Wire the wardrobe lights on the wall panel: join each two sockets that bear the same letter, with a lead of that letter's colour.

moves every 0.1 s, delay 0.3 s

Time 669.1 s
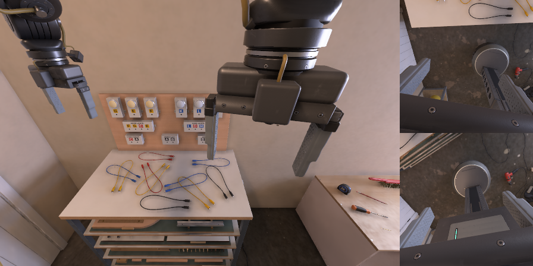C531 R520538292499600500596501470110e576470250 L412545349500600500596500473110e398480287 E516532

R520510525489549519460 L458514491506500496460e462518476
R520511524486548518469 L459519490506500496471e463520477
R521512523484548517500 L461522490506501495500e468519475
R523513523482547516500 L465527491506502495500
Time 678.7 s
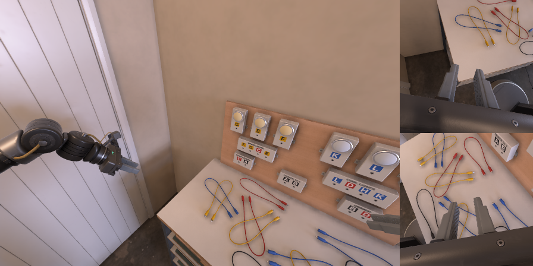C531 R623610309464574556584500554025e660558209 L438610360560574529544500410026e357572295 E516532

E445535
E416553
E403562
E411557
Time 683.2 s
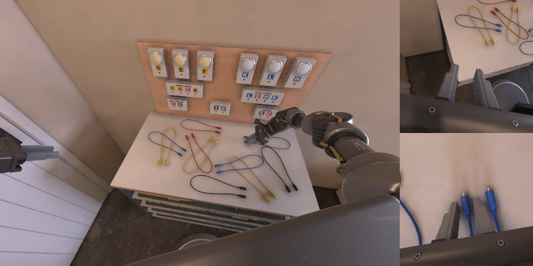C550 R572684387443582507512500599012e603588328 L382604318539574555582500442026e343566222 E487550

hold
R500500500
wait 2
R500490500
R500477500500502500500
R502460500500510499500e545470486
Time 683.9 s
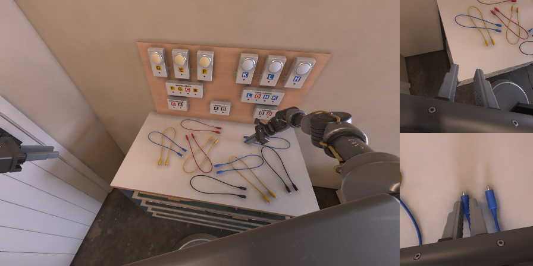C550 R572684387443582507512500599012e603588328 L382604318539574555582500442026e343566222 E487550

R504448499499520498500
R507443500499530497500
R509445500498537496500
R509449500498541497500
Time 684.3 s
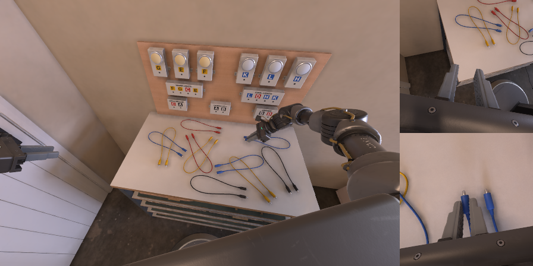C550 R573674387445583512521500598012e618579323 L383604317539574554582500442026e343566221 E487550

R508449500499543499500
R508450500501542501500
R510450501502542502500e512481491
R512452505503542502500e503482501
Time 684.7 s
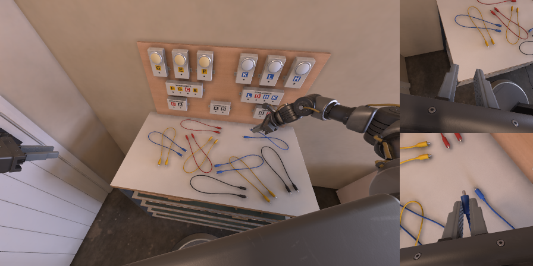C550 R576652388461585534566500575012e633570312 L382604318539574555582500442026e343566222 E487550

R513459512504542502500e491485513
R513475530503538501500e478494526
R512491544502533500500
R510502543500524500500
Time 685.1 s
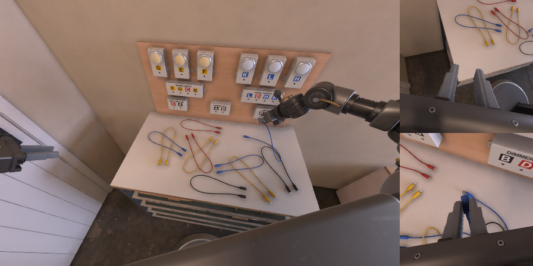C550 R580635388481584551594500535012e636565310 L382604318539574555582500442026e343566222 E487550

R507506532500515499500
R504504516500507499500
hold
hold
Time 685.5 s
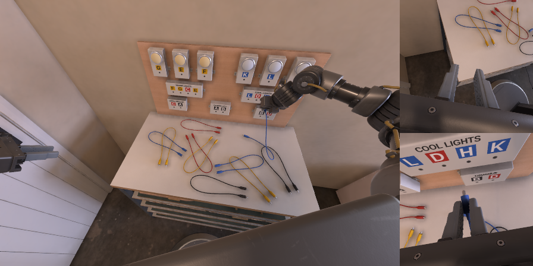C550 R585629401505582557600500491012e627563320 L383604317539574555582500442026e343566222 E487550

hold
hold
hold
hold
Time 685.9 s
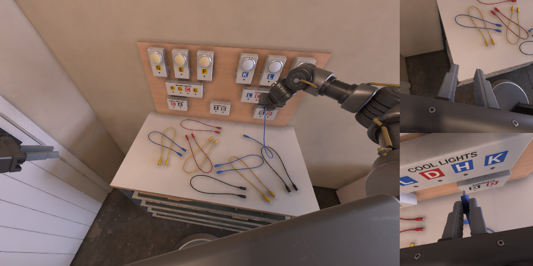C550 R585629406509582557599500484012e623564324 L382604318539574555582500442026e343566222 E487550

R500501500
hold
hold
hold
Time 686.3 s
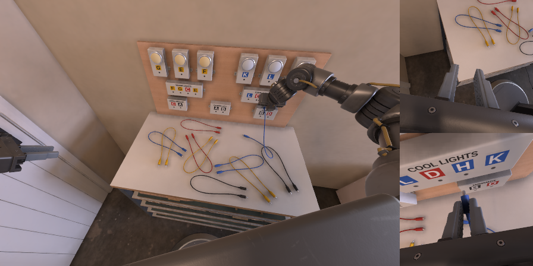C550 R585630405509582557599500485012e623564323 L383604317539574554582500442026e343566221 E487550

hold
R501499501
R502499502
R504499504500500501500
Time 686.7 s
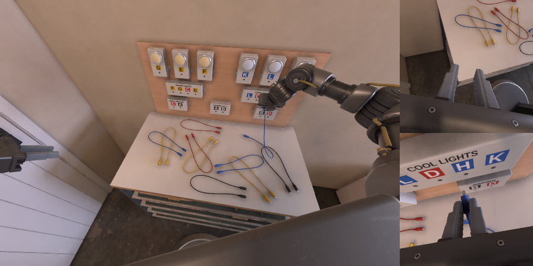C550 R585630406509582557599500485012e623564323 L383604318539574554582500442026e343566222 E487550

R504499505
R505499505
R504499505
R503499505
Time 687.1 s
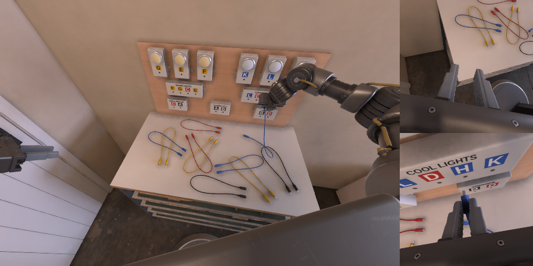C550 R586630407509582557599500485012e623564323 L383604318539574555582500442026e343566222 E487550

R502499505
R502499505
R502500506
R501500506
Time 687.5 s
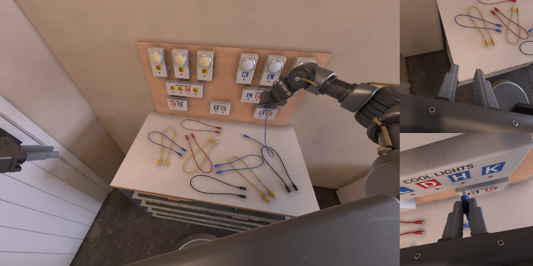C550 R588629409508582557599500485012e623564324 L382604318539574555582500442026e343566222 E487550

R501500506
R502499506
R501499506
R501499507
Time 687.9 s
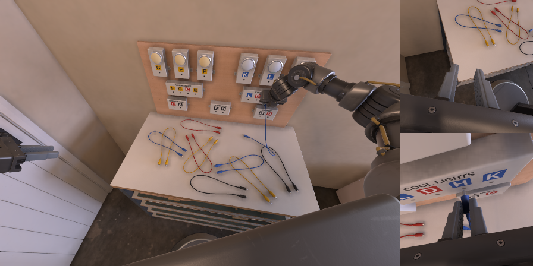C550 R588629411508582557599500485012e622564324 L382604318539574555582500442026e343566222 E487550

R501500508
R501500509
R501500511
R502500512
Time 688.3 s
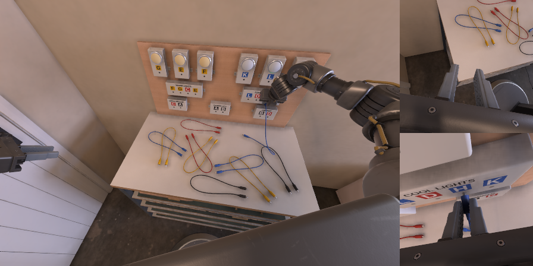C550 R589629413508582556599500485012e620564326 L382604318539574555582500442026e343566222 E487550

R502500512
R502500513
R503500516
R503500517
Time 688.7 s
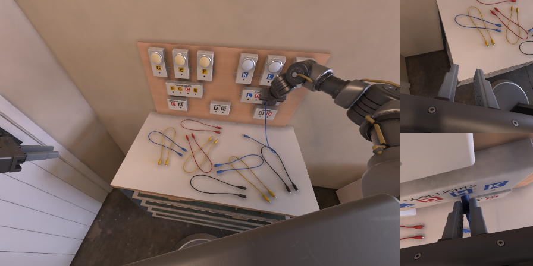C549 R589629415508583555599500485012e619564327 L383604318539574555582500442026e343566223 E487550

R501503503500500500500
hold
hold
hold
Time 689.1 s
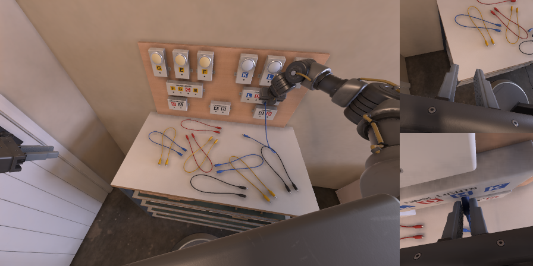C549 R589629416509584554599500485012e618564329 L383603318539574555582500442026e343566223 E487550

hold
hold
R499503499
R499503496
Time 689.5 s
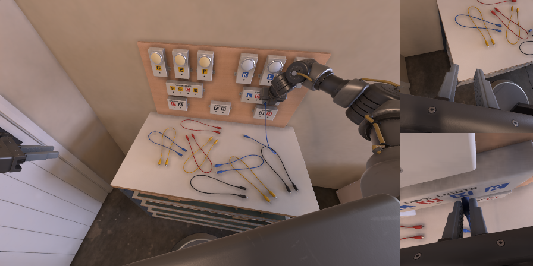C549 R589629415509583554599500485011e618564328 L383604318539574555582500442026e343566222 E487550

hold
hold
R499503496
hold
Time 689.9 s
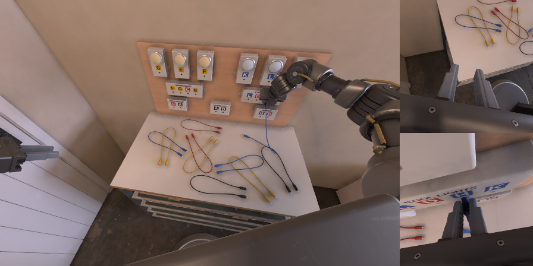C550 R589629414509583555599500485011e619564326 L382604317539574554582500442026e343566221 E487550

hold
R500499499500500500500
hold
hold
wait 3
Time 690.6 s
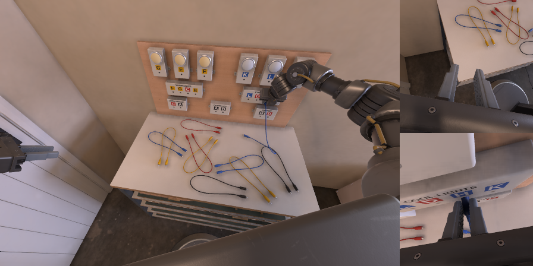C550 R589629414509583556599500485011e619564326 L382604317539574554582500442026e343566222 E487550

hold
hold
R500500499500500500514
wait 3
R500498498
R499492491499500500500
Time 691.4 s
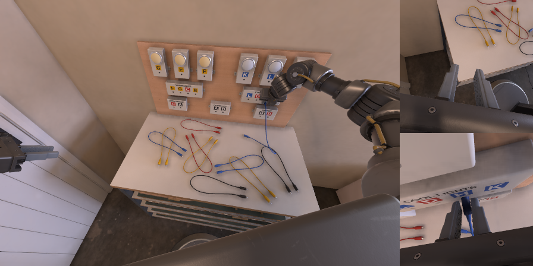C550 R589629414509583556599500485025e619564326 L382604318539574555582500442026e343566222 E487550

R497485481498497500500
R492479463499487500500
R489480448499477500500
R486491438499470500500
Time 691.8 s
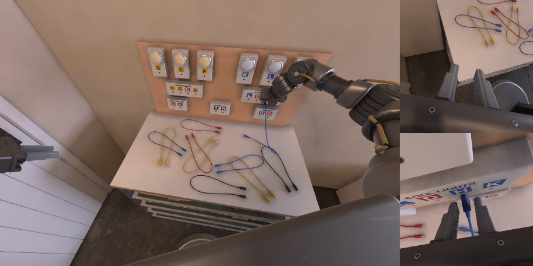C550 R589627411508583555599500486025e621563325 L382604317539574554582500442026e343566221 E487550

R484508439498467500500
R483531448497469500500
R484549461496473500500
R485562476496475499500e505517490
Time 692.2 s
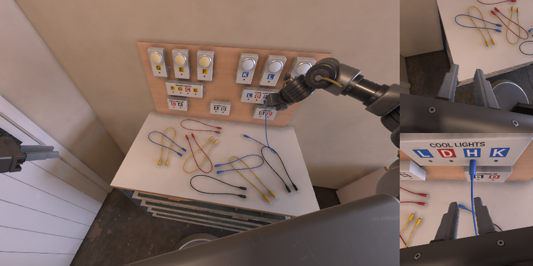C550 R584622393492584554599499515025e632561315 L383604318539574555582500442026e343566222 E487550

R488565490498475500500e496520500
R491563509500476501500
R495559525502478502500
R497554536503479503500
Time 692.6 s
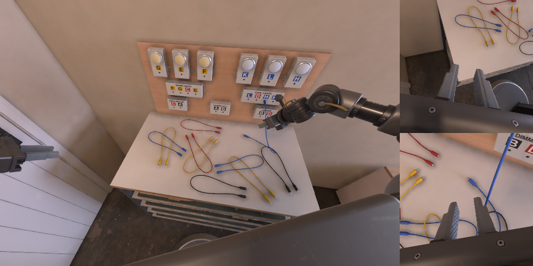C550 R578641379475586544587500550025e639565306 L382604318539574555582500442026e343566222 E487550

R499547539503482503500
R499534532503487502500
R499522521502492501500
R500510510502496501500
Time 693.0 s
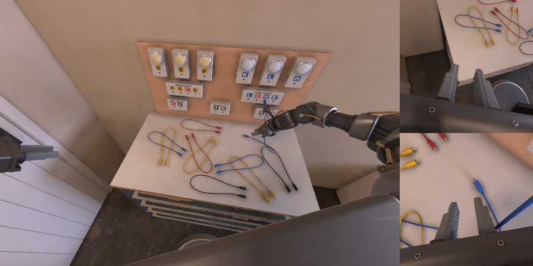C550 R576666390459584535566501575025e628578315 L382603317539574555582500442026e343566222 E487550

hold
hold
hold
hold
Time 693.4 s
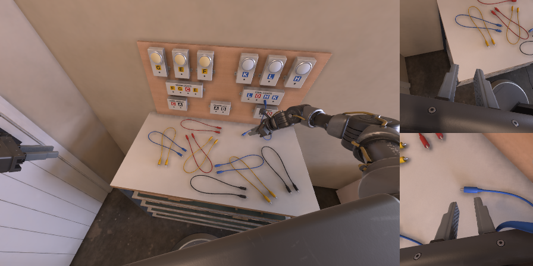C550 R576671395455583534560500580025e621582319 L383604317539574554582500442026e343566222 E487550

hold
hold
hold
R499499500
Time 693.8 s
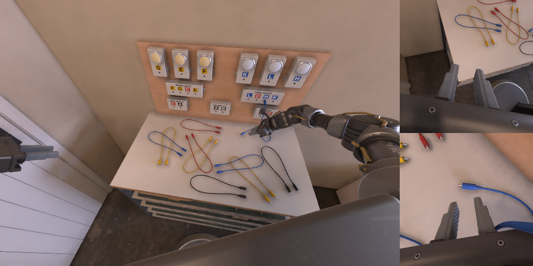C550 R576671396455582534560500580025e621583319 L383604317539574554582500442026e343566222 E487550

R498493498499498498500
R494483495497496497500
R489469490495492493500
R484461487493488490500
R481467487492481485500
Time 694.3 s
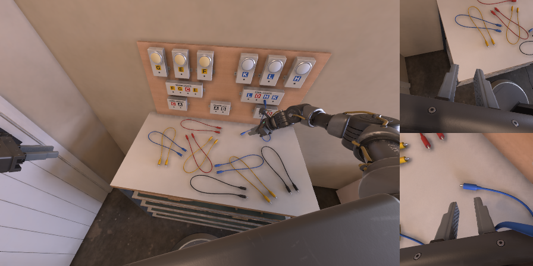C550 R575670395455583533559500581025e621582319 L382603318539574554582500442026e343566222 E487550

R481479490491475482500e463471534
R481490494492472480500e451475537
R484495497494473480500
R487498498496479484500
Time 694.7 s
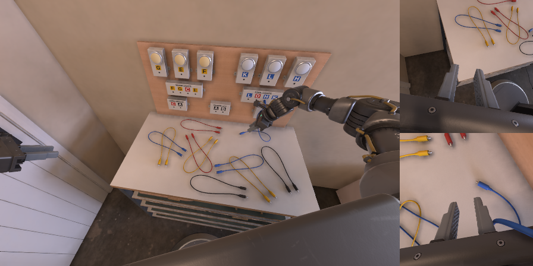C550 R569657391464592517542499591025e619572324 L382603318539574555582500442026e343566222 E487550

R492499499498485489500
R497499499499493494500
hold
hold
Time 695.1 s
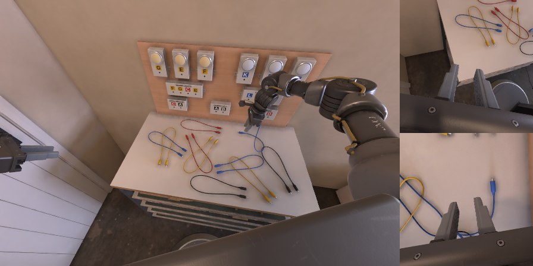C550 R564656389484599502509500600025e600564337 L383604317539574554582500442026e343566221 E487550

hold
hold
hold
R500500499
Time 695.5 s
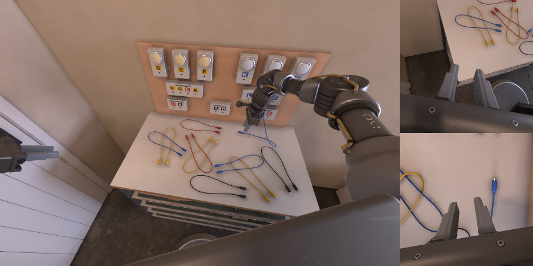C550 R563656389486599501507500600025e598564338 L382604318539574555582500442026e343566222 E487550

R500500499
R500500499
hold
hold
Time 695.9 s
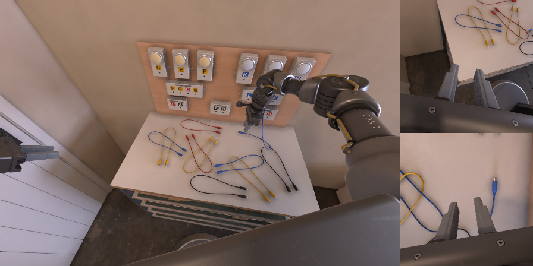C550 R563656389487599501507500600025e598564338 L383604318539574554582500442026e343566222 E487550

hold
hold
hold
hold
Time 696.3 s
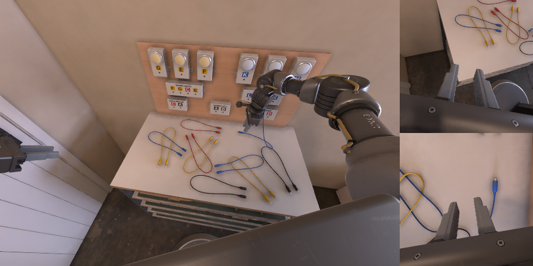C550 R563656389486599501507500600025e598564338 L382604318539574554582500442026e343566222 E487550

R500503502500496495517
R500507506500492490500
R498512512500487482500
R498515516501483476500
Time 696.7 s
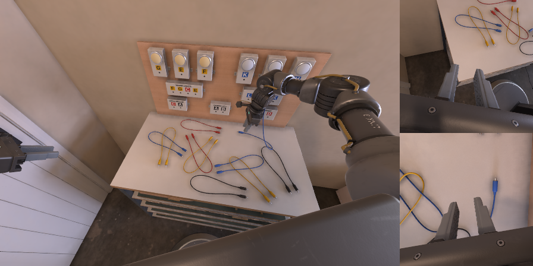C550 R563656389487599501507500600025e598564338 L382604318539574554582500442026e343566222 E487550

R496516519503480472500
R497516521505480471500
R498517523507480472500
R498518523508481474500
